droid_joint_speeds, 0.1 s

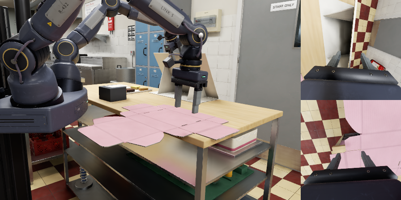R joints 3 46 6 78 -24 61 -22, 556 -206 933, -4 6 -100, -58 81 7, 65. L joints 13 36 -1 64 -36 51 -56, 643 451 1070, 39 29 -88, 71 52 48, 63. Torso joints 549. Base. Camera 401 -917 1103, 5 98 -20, 100 -5 1

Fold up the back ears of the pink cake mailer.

[0.00, 0.00, 0.00, 0.00, 0.00, 0.00, 0.00, 0.41, 0.00, 0.00, 0.00, 0.00, 0.00, 0.00, 0.00, 0.41, 0.000, 0.000, 0.000, 0.00]
